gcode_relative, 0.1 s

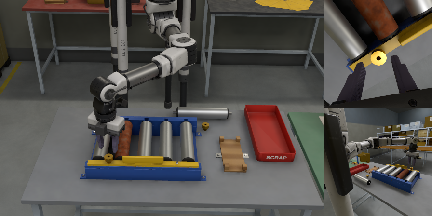R 783 -322 138, 0 0 -100, 60 80 0, 42. Base. Camera 1815 -417 989, -80 22 -56, 25 97 1

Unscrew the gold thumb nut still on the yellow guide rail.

G91 G1 X-0.1 Y-0.1 Z0.4
